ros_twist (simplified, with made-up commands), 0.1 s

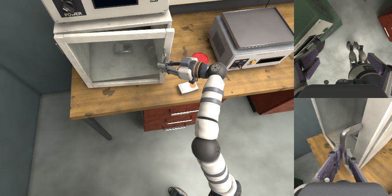R 509 -515 1215, 90 2 -44, 2 -100 -1, 11. L 339 219 1135, 0 0 -100, 0 -100 0, 120. Camera 355 -111 1807, 21 -36 -91, -86 -51 0

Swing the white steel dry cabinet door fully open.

right_twist: {linear: {x: -0.095, y: 0.206, z: 0.000}, angular: {x: -0.04, y: 0.01, z: 0.34}}
right_gripper: {position: 0.000}
left_twist: {linear: {x: 0.000, y: 0.000, z: 0.000}, angular: {x: 0.00, y: 0.00, z: 0.00}}
left_gripper: {position: 0.120}
